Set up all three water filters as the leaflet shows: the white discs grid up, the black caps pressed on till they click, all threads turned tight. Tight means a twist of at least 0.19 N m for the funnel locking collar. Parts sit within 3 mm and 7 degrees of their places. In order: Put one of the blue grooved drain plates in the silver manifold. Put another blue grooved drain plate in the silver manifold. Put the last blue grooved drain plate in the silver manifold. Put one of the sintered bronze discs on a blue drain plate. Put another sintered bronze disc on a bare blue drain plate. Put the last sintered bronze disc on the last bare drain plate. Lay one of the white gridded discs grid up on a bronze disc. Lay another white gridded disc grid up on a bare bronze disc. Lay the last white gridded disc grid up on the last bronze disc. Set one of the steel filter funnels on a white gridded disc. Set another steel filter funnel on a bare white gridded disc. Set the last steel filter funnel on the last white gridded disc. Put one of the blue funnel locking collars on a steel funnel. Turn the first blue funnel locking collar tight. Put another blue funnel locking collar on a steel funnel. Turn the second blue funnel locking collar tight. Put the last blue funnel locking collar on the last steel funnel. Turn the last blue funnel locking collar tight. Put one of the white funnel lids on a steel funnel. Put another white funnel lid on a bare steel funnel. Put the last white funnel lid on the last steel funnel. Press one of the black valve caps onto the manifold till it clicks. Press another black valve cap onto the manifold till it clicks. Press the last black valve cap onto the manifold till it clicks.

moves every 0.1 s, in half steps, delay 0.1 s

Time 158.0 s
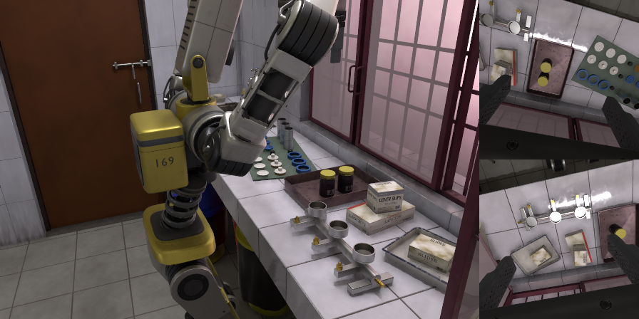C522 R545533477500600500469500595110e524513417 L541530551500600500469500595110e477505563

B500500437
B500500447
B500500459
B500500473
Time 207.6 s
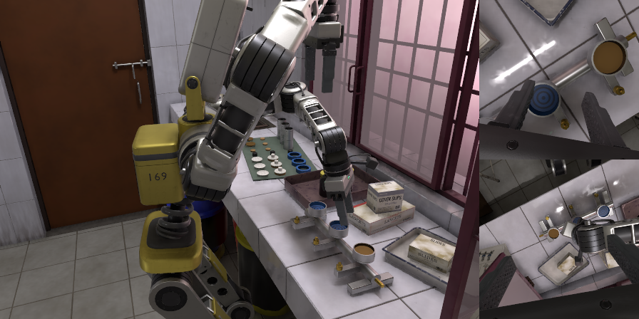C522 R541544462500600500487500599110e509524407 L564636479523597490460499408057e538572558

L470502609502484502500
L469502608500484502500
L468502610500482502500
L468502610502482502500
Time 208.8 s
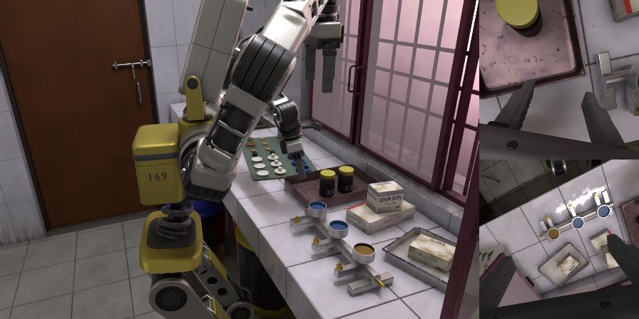C522 R541544462500600500487500599110e509524407 L544636548525597498495499400057e495575615

L469500608502484502500
L469500608500484500500
L469500608500484500500
L469500608502484502500
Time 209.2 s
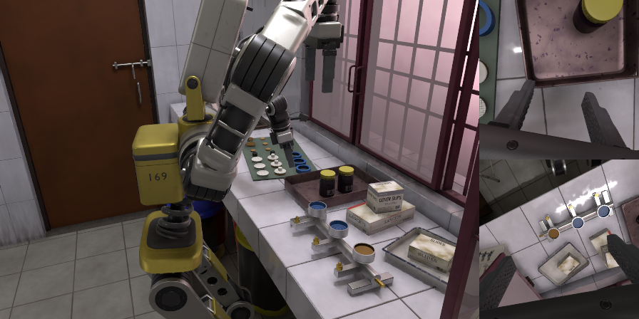C522 R541544462500600500487500599110e509524407 L536636574525597501508499400057e469582622

L469500608502482502500
L467500608500482500500
L467500608500484500500e414534486
L467502608502484500500e434534482
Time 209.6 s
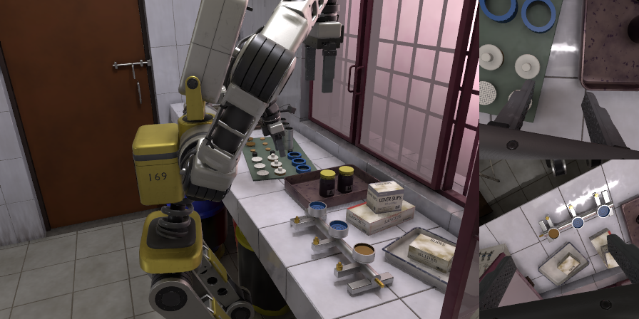C522 R541544462500600500487500599110e509524407 L530636594524597504519499402057e449589620

L469500608502484500500e444530482
L469500608502484500500e452522483
L469500606500484500500e467514486
L469500606500482502500e478512490
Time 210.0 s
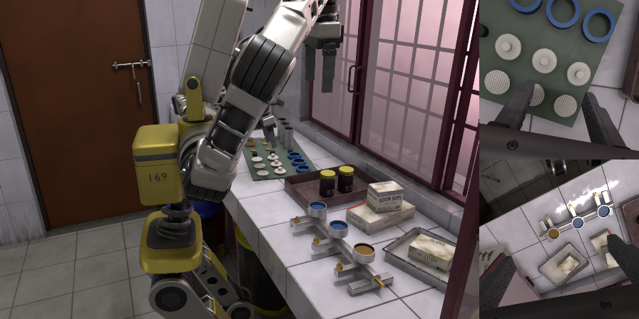C522 R541544462500600500487500599110e509524407 L523636617524597507530500405057e438594616

L467500608502482502500
L469500608502484500500
L469500608500484500500
L469498608500484500500e504502501
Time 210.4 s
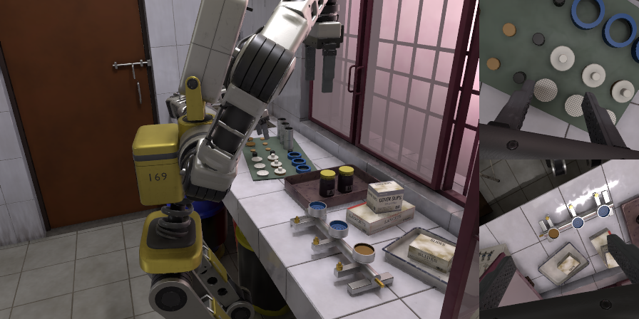C522 R541544462500600500487500599110e509524407 L516636640522597510542500409057e436595615

L469500606502482500500e511502504
L469502606502480500500e516494507
L471506603502480500500e522490510
L473520597502482500500e527490511
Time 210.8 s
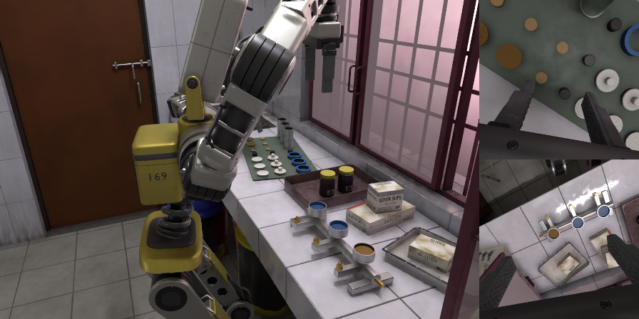C522 R541544461500600500487500599110e509524407 L509637665521597513555499417057e439594616

L477542586502488500500e529492511
L483566562502494502500
L491580538
L497572519
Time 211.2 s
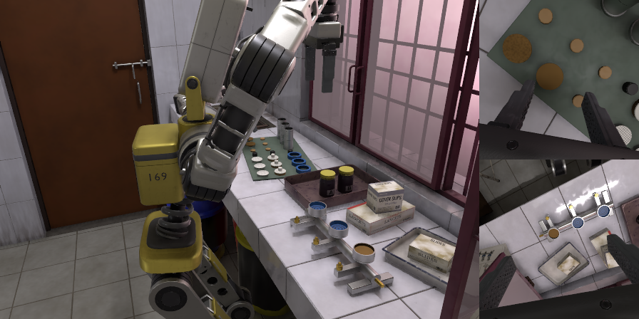C522 R541544462500600500487500599110e509524407 L504647678519597514560500420057e445592618

L501554506
L502528500
hold
hold
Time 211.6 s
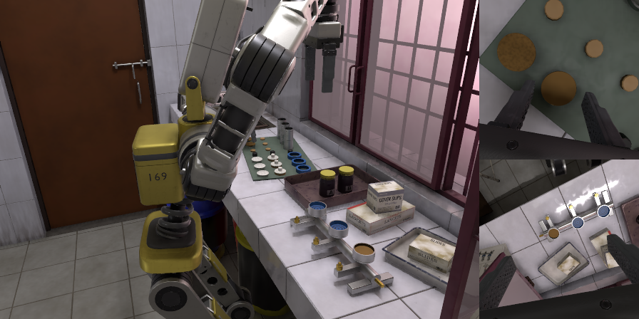C522 R541544462500600500487500599110e509524407 L504657680519597515560500420057e446592619

hold
L502510500
L502520500
L502522500
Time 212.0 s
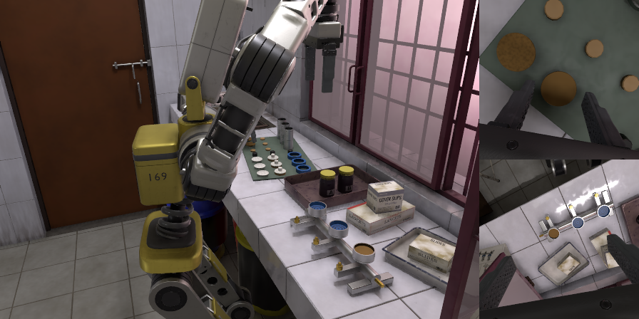C522 R541544461500600500487500599110e509524407 L504658680519597515560500420057e446592619

L500518500500498498500
L500510502
hold
L502500500
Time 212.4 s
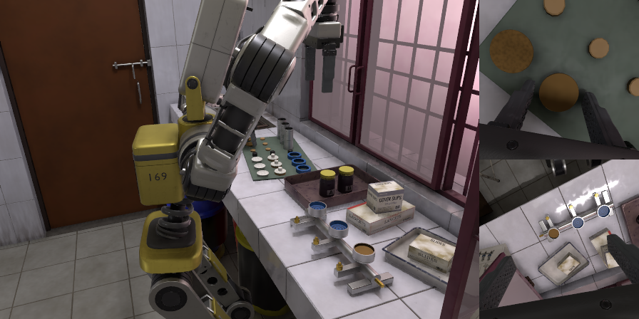C522 R541544462500600500487500599110e509524407 L504661680520597515561500421057e447592619

hold
L500500500500500500483
hold
hold
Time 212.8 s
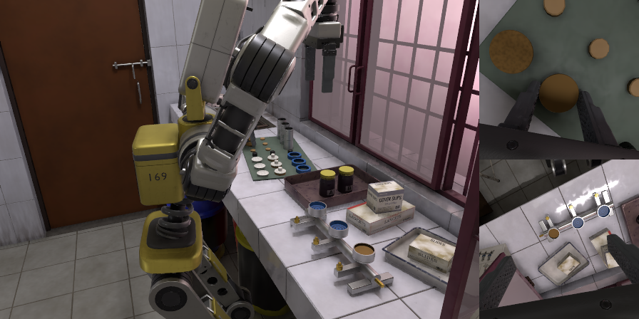C522 R541544462500600500487500599110e509524407 L504661680520597515561500421046e447592619

hold
L500500500500500500495
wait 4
L500482500
L502460498
L503432493e487508496
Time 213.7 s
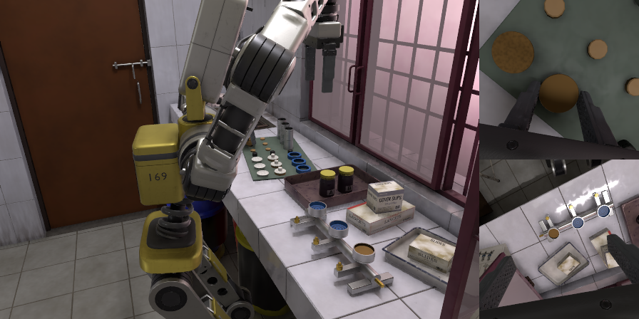C522 R541544462500600500487500599110e509524407 L505656679520597515561500421046e446592619

L503414485
L510408468
L514416444
L522436423500496502500
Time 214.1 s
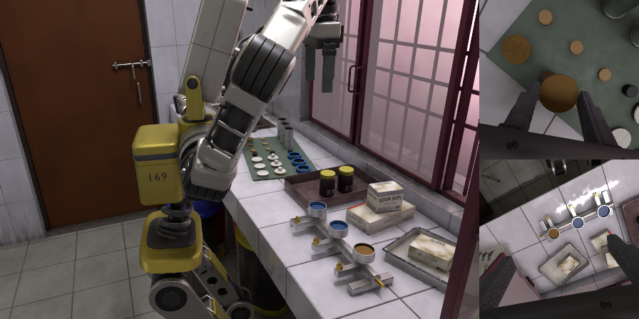C522 R541544462500600500487500599110e509524407 L507637671520597516561500421046e441593617

L525460408498490500500e480512492
L529480397498488500500e482516491
L531494392498488500500
L530502391498490500500
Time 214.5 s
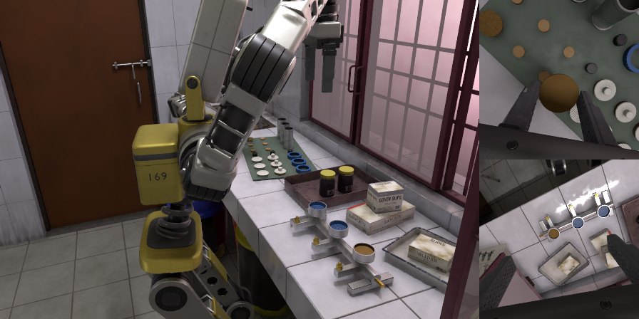C522 R541544462500600500487500599110e509524407 L512633652518597517567501426046e437595616

L530502391498492500500
L530502391498492500500e511500504
L533502392498492500500
L533502392498492500500
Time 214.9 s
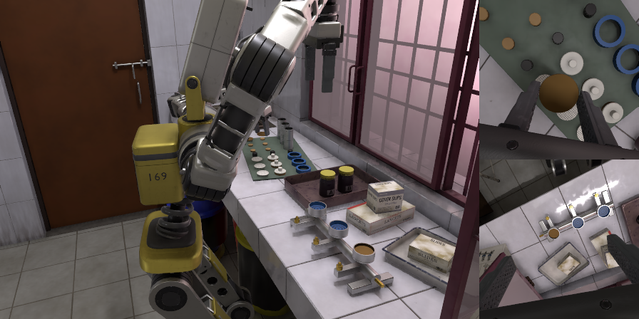C522 R541544462500600500487500599110e509524407 L519633630517597519572500430046e439594616

L530502391498490500500
L530502391498490500500
L531502392498492500500
L529502393498492500500
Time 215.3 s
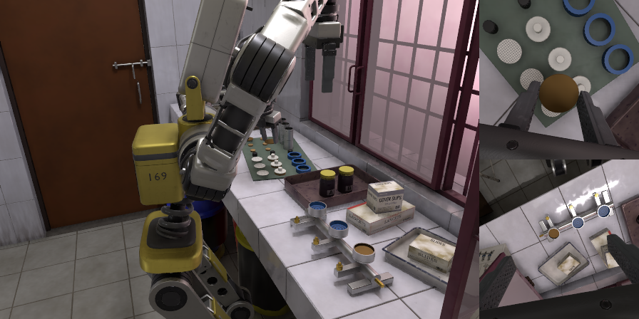C522 R541544462500600500487500599110e509524407 L526633607516597519576501435046e449589620

L529500393498492500500
L531500392500490500500
L531500392500490500500
L529500395498490500500e619456484
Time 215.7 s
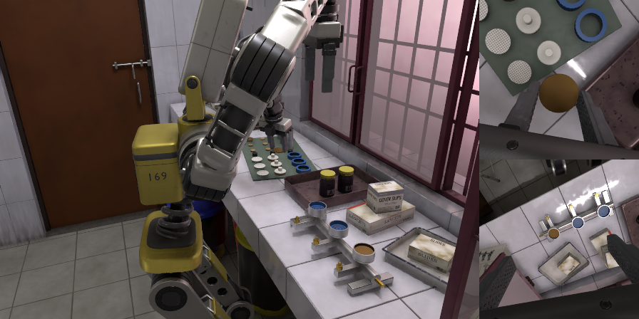C522 R541544462500600500487500599110e509524407 L532633584514597521580501441046e471581621

L529500395498492498500e619452472
L529498395500492498500
L531500392498490500500
L531500394498490500500
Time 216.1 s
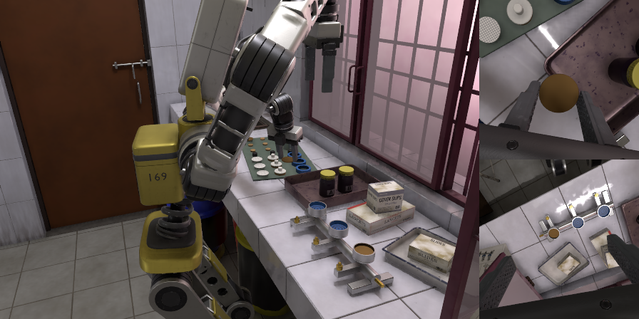C522 R541544462500600500487500599110e509524407 L539633561513597521584500446046e498572613

L531500394498490500500
L529500393500492500500e601478412
L529500393500492498500e589480408
L531500394500492498500e576488408
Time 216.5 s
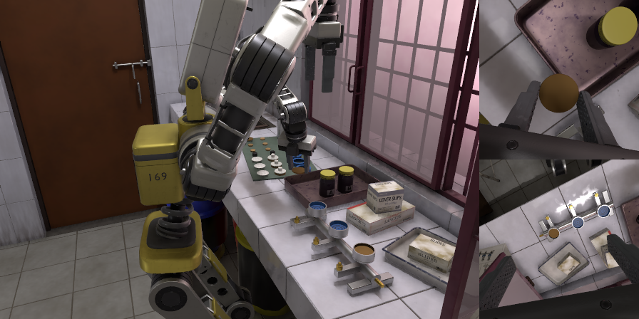C522 R541544462500600500487500599110e509524407 L545633539512597523588501452046e520568595

L529500395498490500500e567498404
L529500393498492500500e558498397
L529500393498492498500
L531498394500492498500
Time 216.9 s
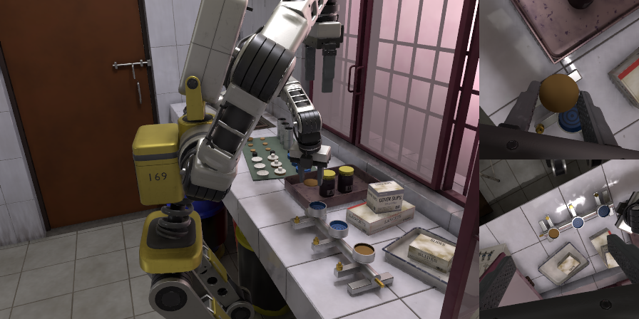C522 R541544462500600500487500599110e509524407 L551633516510597523591500458046e533567573

L531500394500490500500
L529500395500490500500
L529502395498490498500
L530508401498492498500
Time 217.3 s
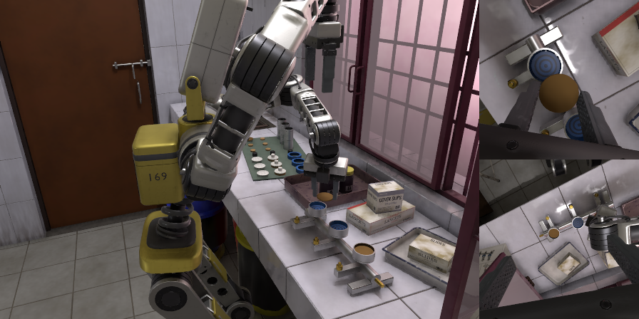C522 R541544461500600500487500599110e509524407 L558633493508597524594501465045e538569550

L528514409500492498500
L520524435
L511528463
L508520486
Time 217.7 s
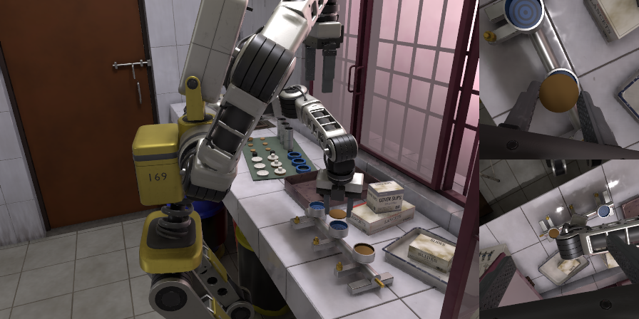C522 R541544461500600500487500599110e509524407 L562638479508597524595500468046e538574534

hold
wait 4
L500500502
hold
hold
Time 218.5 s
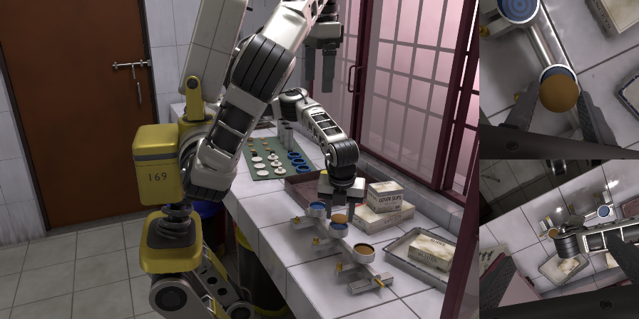C522 R541544462500600500487500599110e509524407 L562639478508597524595500468046e538575534

hold
L501510506
L502522510
L504526509
L503522504
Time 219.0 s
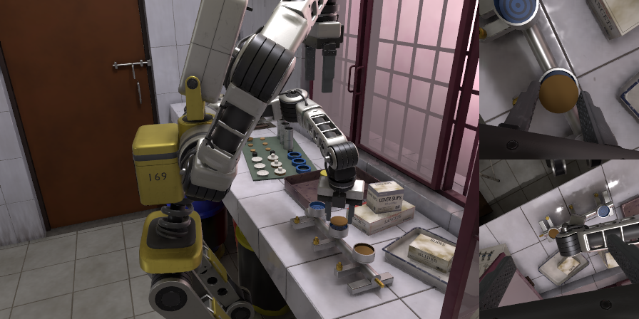C522 R541544462500600500487500599110e509524407 L563643480508597524595500468045e538576535

L500512502
L498506500500500500512
hold
L500500500
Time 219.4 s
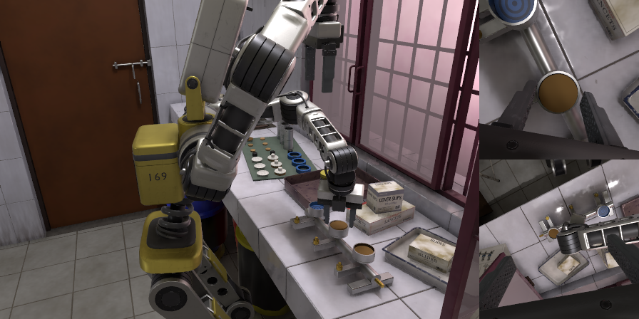C522 R541544462500600500487500599110e509524407 L563644480508597524595500468057e538577535

hold
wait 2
Le502510500
Le503530507
Le504542509
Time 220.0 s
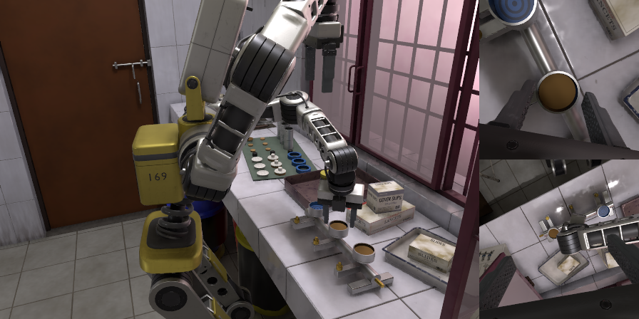C522 R541544462500600500487500599110e509524407 L563644480508597524595500468057e539580536

Le503548507
Le500540502
hold
L500500500500500500500
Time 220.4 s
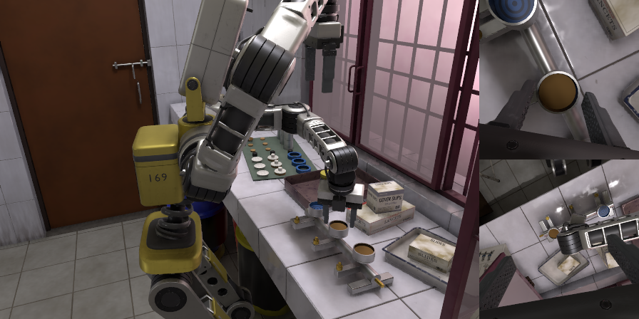C522 R541544462500600500487500599110e509524407 L563644480508597524595500468057e539587536

hold
hold
L499484506
L495470519
L487476549
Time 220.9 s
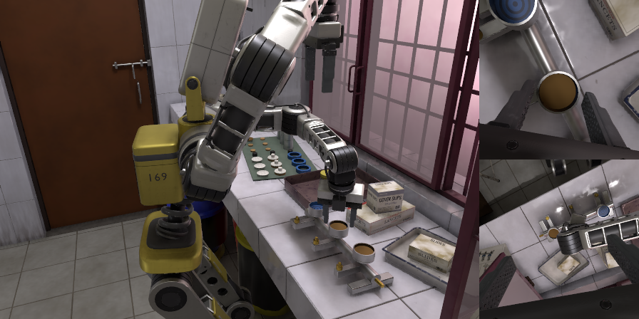C522 R541544461500600500487500599110e509524407 L563642481508597523595500468057e539586539

L478492579e504478585
L474500599e498478600
L471502605e490482608
L469504608
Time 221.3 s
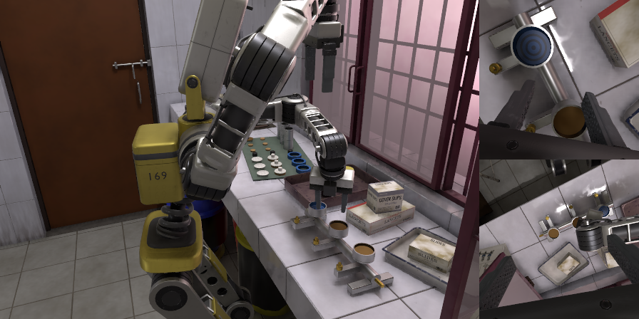C522 R541545461500600500487500599110e509524407 L557640501508597523595499468057e539582559

L469504608
L471504607
L471504607
L471502607
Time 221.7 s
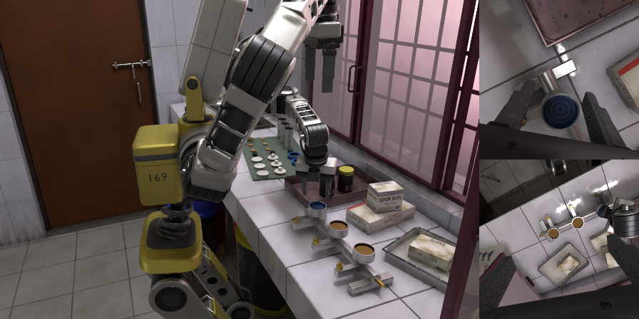C522 R541544462500600500487500599110e509524407 L551641521508597523595499468057e531582581

L471502605
L471504605
L471504607
L469504608
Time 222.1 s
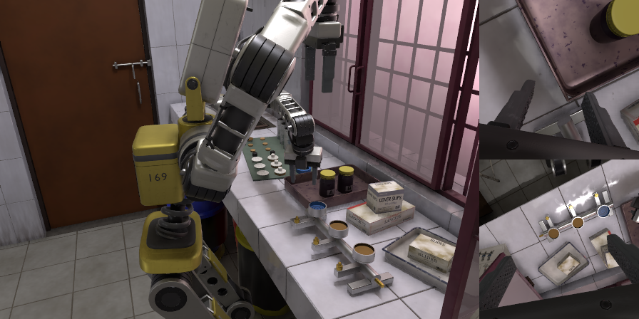C522 R541544462500600500487500599110e509524407 L545641543508597523595500468057e516582601

L471504605
L471504605e398498564
L471502605
L471502605
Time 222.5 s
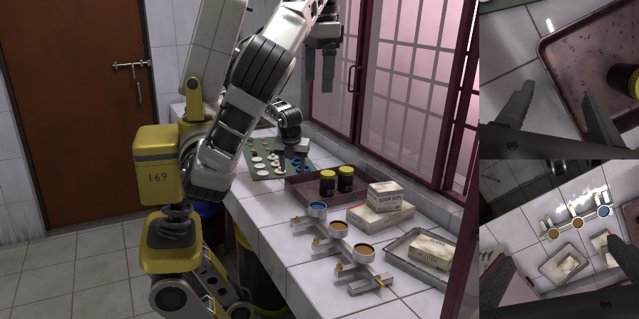C522 R541544462500600500487500599110e509524407 L539642566508597523595500468057e494583616

L471504605
L471502605
L471502605
L471502605
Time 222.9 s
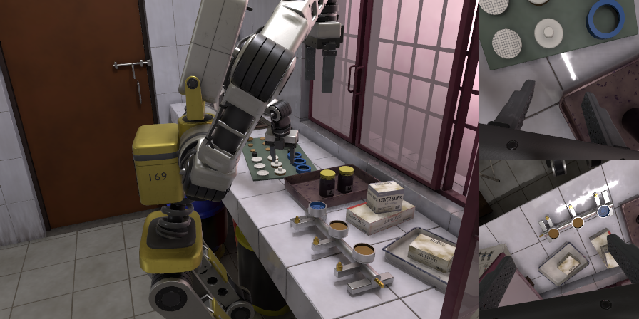C522 R541544462500600500487500599110e509524407 L532643588508597523595500468057e470585622

L471502607
L471502605
L471504605
L471504605
